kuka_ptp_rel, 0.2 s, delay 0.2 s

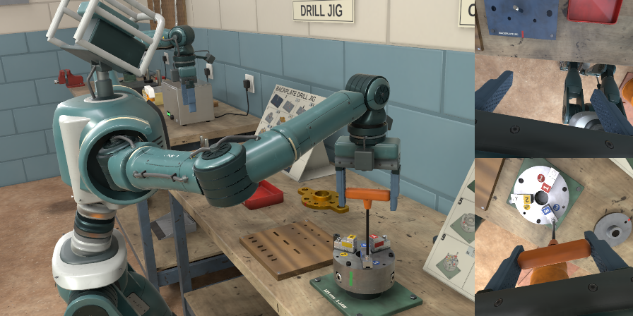R joints 105 64 -88 81 -86 106 145, 481 -426 238, 1 0 -100, 80 -60 1, 83. L joints 16 123 14 127 -47 93 -143, 269 318 312, 0 0 -100, 0 -100 0, 110. Torso joints 395. Base. Camera 48 -1234 628, 22 93 -31, 97 -25 -7

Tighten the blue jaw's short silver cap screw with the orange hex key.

R: PTP_REL {A1 -0.56, A2 -0.11, A3 0.67, A4 -0.31, A5 -0.14, A6 0.20, A7 -25.17}
R: GRIP(73.4)
L: PTP_REL {A1 -0.12, A2 0.07, A3 0.07, A4 -0.03, A5 0.02, A6 -0.05, A7 0.00}
